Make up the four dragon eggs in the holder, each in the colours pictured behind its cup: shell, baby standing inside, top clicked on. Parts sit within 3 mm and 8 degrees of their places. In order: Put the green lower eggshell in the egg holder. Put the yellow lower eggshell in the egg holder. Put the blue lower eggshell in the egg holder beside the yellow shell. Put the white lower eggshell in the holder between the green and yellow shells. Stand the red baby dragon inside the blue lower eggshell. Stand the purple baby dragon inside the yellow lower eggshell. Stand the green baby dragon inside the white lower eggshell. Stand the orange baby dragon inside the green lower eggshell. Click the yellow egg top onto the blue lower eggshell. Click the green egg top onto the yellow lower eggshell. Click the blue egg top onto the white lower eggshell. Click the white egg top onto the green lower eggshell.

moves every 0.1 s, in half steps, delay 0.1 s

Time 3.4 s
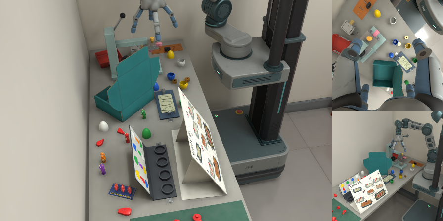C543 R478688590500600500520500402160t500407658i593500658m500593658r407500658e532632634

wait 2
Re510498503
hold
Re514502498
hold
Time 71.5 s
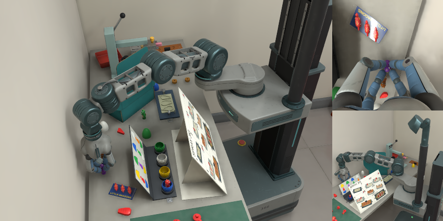C543 R430749450500600500410500544014t500484658i518500658m500517658r482500658e484675496

Rt500501500i497500500m500499500r505500500
Rt500503498i496500498m500496498r504500498
Rt500506496i491500495m500490495r508500495
Rt500509495i487500493m500486493r512500493
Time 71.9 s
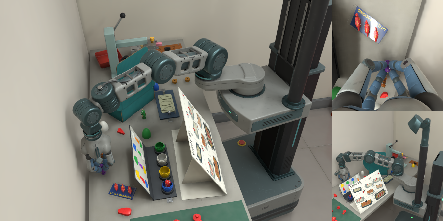C543 R430749450500600500410500544012t500486658i516500658m500516658r484500658e484675496

hold
Ri489500494m500487493
hold
hold
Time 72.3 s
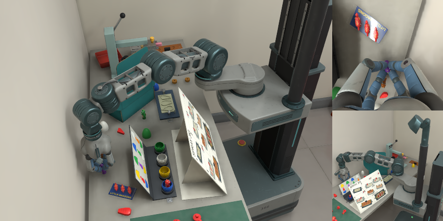C543 R430749450500600500410500544010t500487657i515500657m500515658r485500657e484675496

R500478500
R502456500500498500500
R508434501500484500500e509478505
R516424500500466500500e513474508
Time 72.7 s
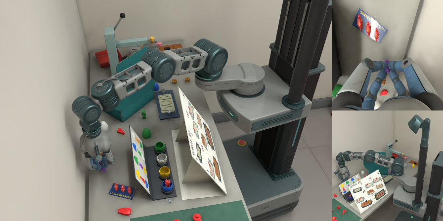C543 R431743450500600500410500543010t500487657i515500657m500515658r485500657e485672497

R527418497500450500500
R537418496500438500500e525446507
R547422496500430498500e529436508
R553424496500424498500e533438512
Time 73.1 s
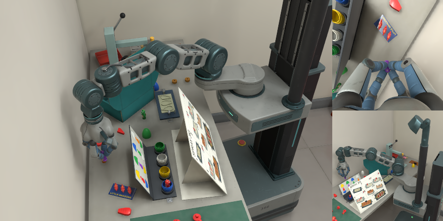C543 R437726449500600500400500505010t500487657i515500657m500515658r485500657e490662499

R559430497502418500500e543440507
R565436498502414500500e547446510
R571446494500410500500e542452515
R571460494500406498500e538464521
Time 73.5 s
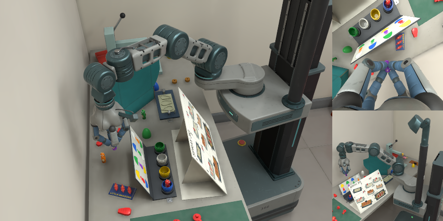C543 R449712448499600500415500448010t500487657i515500657m500515658r485500657e500650502

R573474495502404498500e540470519
R573492495502406500500
R573512495502408500500
R571530494500410500500
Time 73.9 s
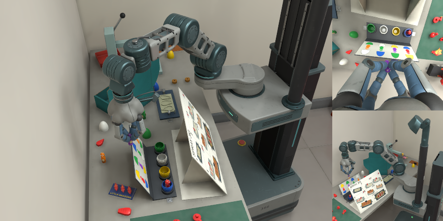C543 R465708447499600500467500406010t500487657i515500657m500515658r485500657e508644506

R569546492500414498500
R567556492500418498500
R561564491500424500500
R555564493500432500500
